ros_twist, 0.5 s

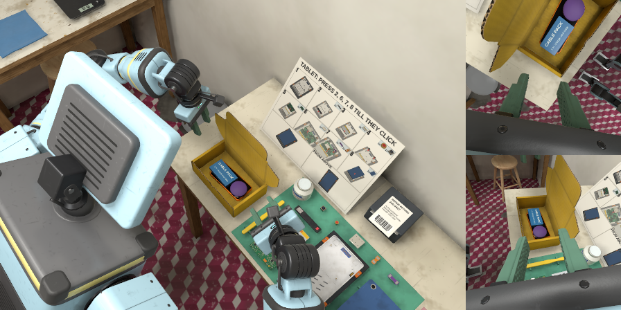R 469 -222 283, 29 80 -52, 94 -13 32, 40. L 523 104 226, 11 -14 -98, -94 -34 -6, 40. Base. Camera 146 -500 1261, 32 39 -86, 77 -64 0

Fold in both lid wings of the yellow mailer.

right_twist: {linear: {x: 0.151, y: 0.021, z: 0.058}, angular: {x: -0.77, y: 0.27, z: -0.05}}
right_gripper: {position: 0.040}
left_twist: {linear: {x: 0.133, y: 0.053, z: -0.006}, angular: {x: 0.40, y: 0.14, z: -0.55}}
left_gripper: {position: 0.040}
cmd_vel: {linear: {x: 0.000, y: 0.000}, angular: {z: 0.000}}
